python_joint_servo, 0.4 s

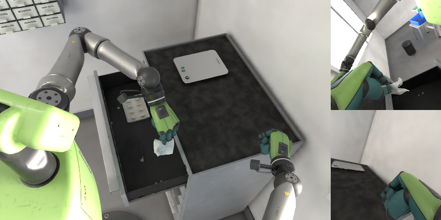R joints 84 21 -100 60 -7 26 111, 701 51 240, 6 65 -76, 57 60 56, 0, tips 21 44 80, 18 48 125, 6 43 74, -10 40 66, -22 38 60. L joints 71 71 -72 133 107 -49 -29, 362 133 255, 3 -20 -98, -14 97 -20, 0, tips 14 -37 125, 16 -52 126, 6 -45 63, -10 -43 56, -22 -42 51. Camera 230 -289 1049, 18 56 -81, 95 -30 0
right.servo_j([1.457, 0.371, -1.741, 1.052, -0.120, 0.447, 1.942])
right.gripper.move(0.000)
right.move_thumb(0.021, 0.044, 0.080)
right.move_index(0.018, 0.048, 0.125)
right.move_middle(0.006, 0.043, 0.074)
right.move_ring(-0.010, 0.040, 0.066)
right.move_little(-0.022, 0.038, 0.060)
left.servo_j([1.242, 1.246, -1.264, 2.315, 1.859, -0.857, -0.508])
left.gripper.move(0.000)
left.move_thumb(0.014, -0.037, 0.125)
left.move_index(0.016, -0.052, 0.126)
left.move_middle(0.006, -0.045, 0.063)
left.move_ring(-0.010, -0.043, 0.056)
left.move_little(-0.022, -0.042, 0.051)

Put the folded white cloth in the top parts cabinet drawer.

right.servo_j([1.458, 0.371, -1.741, 1.051, -0.120, 0.447, 1.942])
right.move_thumb(0.022, 0.045, 0.081)
left.servo_j([1.118, 1.231, -1.332, 2.330, 1.848, -0.794, -0.702])
left.move_thumb(0.016, -0.053, 0.121)
left.move_index(0.019, -0.037, 0.120)
left.move_middle(0.006, -0.044, 0.063)
left.move_ring(-0.011, -0.042, 0.056)
left.move_little(-0.022, -0.041, 0.051)
